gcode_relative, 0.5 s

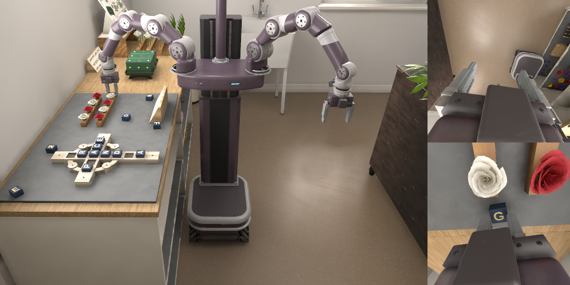R -116 -623 39, 0 1 -100, 12 -99 -1, 35. L 397 502 161, 0 0 -100, 0 -100 0, 94. Base. Camera 1763 -27 932, -84 0 -55, -1 100 0

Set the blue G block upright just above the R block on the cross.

T1 G91 G1 X22.2 Y-2.7 Z64.9 A-0.4 B0.5 C-6.8 S0.4
